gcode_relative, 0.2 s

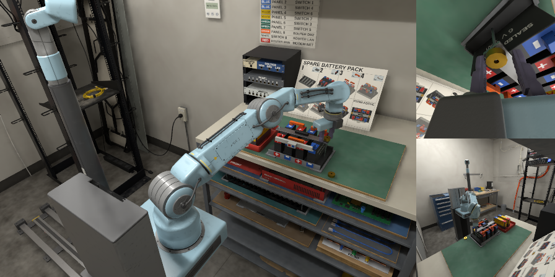R 718 -264 133, 0 0 -100, -86 51 0, 36. Base. Camera -374 -536 836, 64 54 -54, 60 -80 -9

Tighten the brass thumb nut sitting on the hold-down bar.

G91 G1 X1.9 Y6.3 Z-0.2 A-0.1 B-0.1 C23.3 S35.9
